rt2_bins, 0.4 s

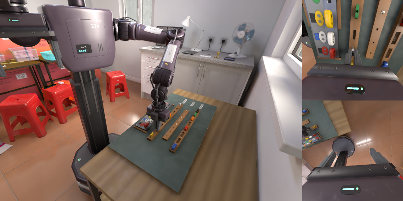R 373 -240 422, 0 0 -100, 0 -100 0, 110. L 456 159 46, 1 0 -100, 97 26 1, 6. Base. Camera 841 -242 536, -64 58 -50, 66 75 3

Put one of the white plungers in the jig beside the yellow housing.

0 128 128 128 128 128 128 0 128 129 132 128 129 128 241 128 128 128
